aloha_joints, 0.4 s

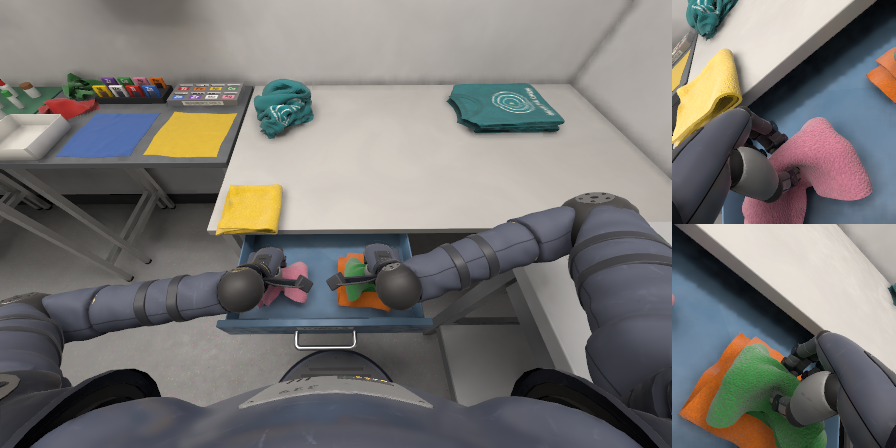R joints 68 34 -113 133 17 -91 110, 365 -85 795, 0 0 -100, 100 0 0, 17, tips 15 33 123, 20 65 125, 4 65 125, -13 62 122, -28 63 109. L joints 34 49 -80 134 5 -86 83, 365 143 778, -1 0 -100, -100 -1 1, 16, tips 17 -32 124, 21 -64 126, 4 -64 125, -13 -59 122, -27 -59 109. Torso joints 675. Base. Head 0 56. Camera 121 0 1375, 56 0 -83, 0 -100 0
[0.591, 0.859, -1.390, 2.344, 0.088, -1.494, 1.453, 0.17, 0.017, -0.032, 0.124, 0.021, -0.064, 0.126, 0.004, -0.064, 0.125, -0.013, -0.059, 0.122, -0.027, -0.059, 0.109, 1.193, 0.592, -1.974, 2.318, 0.295, -1.580, 1.920, 0.17, 0.015, 0.033, 0.123, 0.020, 0.065, 0.125, 0.004, 0.065, 0.125, -0.013, 0.062, 0.122, -0.028, 0.063, 0.109, 0.675, 0.000, 0.000, 0.000, -0.001, 0.976]

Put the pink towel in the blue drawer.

[0.586, 0.858, -1.392, 2.338, 0.079, -1.487, 1.454, 0.02, 0.017, -0.051, 0.118, 0.021, -0.052, 0.122, 0.004, -0.058, 0.123, -0.013, -0.057, 0.121, -0.027, -0.059, 0.109, 1.188, 0.592, -1.976, 2.311, 0.288, -1.575, 1.920, 0.02, 0.017, 0.050, 0.117, 0.021, 0.056, 0.123, 0.005, 0.061, 0.124, -0.012, 0.061, 0.122, -0.028, 0.063, 0.109, 0.675, 0.000, 0.000, 0.000, -0.001, 0.976]
